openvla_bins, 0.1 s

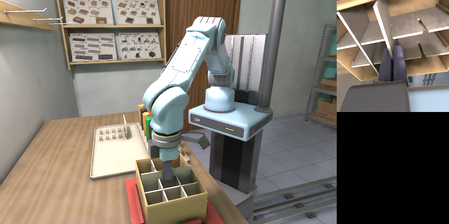R -3 156 530, 1 94 33, -28 -32 91, 2. Camera 427, -2 -94 -33

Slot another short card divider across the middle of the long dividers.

128 132 129 128 128 128 0
